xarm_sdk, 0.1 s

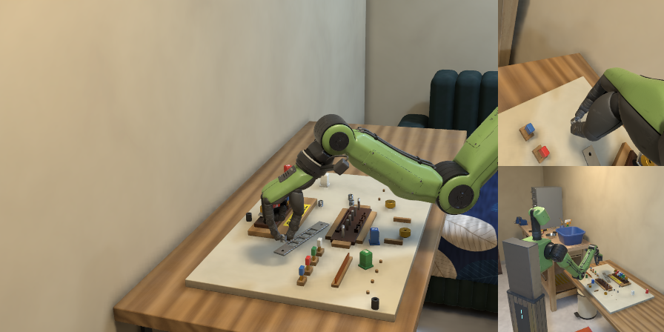R 648 -186 923, 1 0 -100, 100 -9 1, 2, tips 15 33 125, 16 57 126, 6 44 69, -10 41 61. Base. Camera 892 950 1491, -15 -93 -34, -98 18 -5
arm.set_servo_cartesian([647.6, -186.4, 922.5, 179.1, 0.0, 84.7])
arm.set_gripper_position(20)
arm.move_thumb(14.8, 32.8, 124.8)
arm.move_index(16.0, 56.5, 125.7)
arm.move_middle(6.3, 43.7, 69.4)
arm.move_ring(-10.1, 41.0, 61.5)
base.move(0.0, 0.0, 0.0)

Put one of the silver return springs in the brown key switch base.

arm.set_servo_cartesian([625.5, -203.7, 922.6, 179.3, -0.7, 79.9])
arm.set_gripper_position(0)
arm.move_thumb(15.2, 39.1, 122.7)
arm.move_index(16.9, 50.9, 123.9)
arm.move_middle(6.3, 43.6, 69.6)
arm.move_ring(-10.0, 40.6, 61.6)
base.move(-0.2, 0.0, 0.0)
